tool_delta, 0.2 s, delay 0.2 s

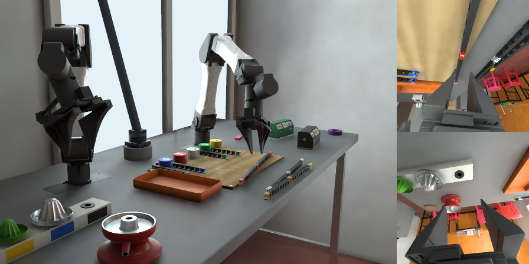R -272 235 931, 43 87 -23, 47 1 88, 75. L 186 326 1285, -5 90 -43, 91 -14 -39, 30. Camera 388, 0 20 98, 100 -1 0

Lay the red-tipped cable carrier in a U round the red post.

R500500500500500500500 L503502503
